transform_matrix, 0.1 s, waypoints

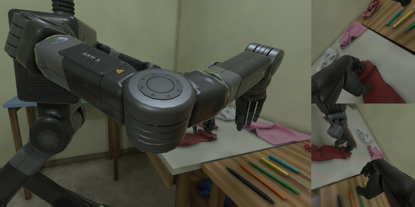R 570 -181 942, 0 0 -100, 53 85 0, 37, tips 15 21 124, 21 73 125, 4 73 125, -12 73 122, -28 75 109. L 531 8 836, -7 -1 -100, -99 -13 7, 44, tips 15 -17 124, 21 -76 125, 4 -76 125, -12 -77 121, -28 -79 109. Base. Camera 235 -663 1139, 13 96 -26, 99 -12 4
right matrix: -0.848 0.530 -0.002 0.570 0.530 0.848 0.003 -0.181 0.003 0.001 -1.000 0.942; gripper: 0.037; thumb: 0.015 0.021 0.124; index: 0.021 0.073 0.125; middle: 0.004 0.073 0.125; ring: -0.012 0.073 0.122; little: -0.028 0.075 0.109
left matrix: 0.129 -0.989 -0.069 0.531 -0.992 -0.129 -0.009 0.008 0.000 0.070 -0.998 0.836; gripper: 0.044; thumb: 0.015 -0.017 0.124; index: 0.021 -0.076 0.125; middle: 0.004 -0.076 0.125; ring: -0.012 -0.077 0.121; little: -0.028 -0.079 0.109
base: 0.000 0.000 0.000

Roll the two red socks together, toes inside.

right matrix: -0.856 0.518 0.000 0.570 0.518 0.856 0.001 -0.180 0.001 0.001 -1.000 0.942; gripper: 0.036; middle: 0.004 0.072 0.125; ring: -0.012 0.072 0.121; little: -0.027 0.076 0.109
left matrix: 0.127 -0.990 -0.068 0.532 -0.992 -0.127 -0.006 0.008 -0.002 0.068 -0.998 0.863; little: -0.027 -0.078 0.110
base: 0.001 0.000 -0.001
